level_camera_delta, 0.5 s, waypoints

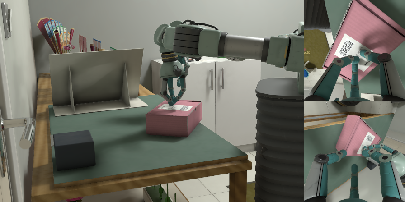R 89 272 1526, -8 80 -59, -32 -58 -75, 44, tips 0 -30 147, 26 15 146, -26 15 147. L 76 325 1384, 11 99 -4, -74 6 -67, 24, tips 0 25 147, -5 3 139, -25 -12 148. Base. Camera 439, -1 23 97, 100 4 0

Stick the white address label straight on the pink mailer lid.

R501499500500500500501t500500501i500500500m500500499 L502489500500500500501t500502500i500500500m502499499 B500500500
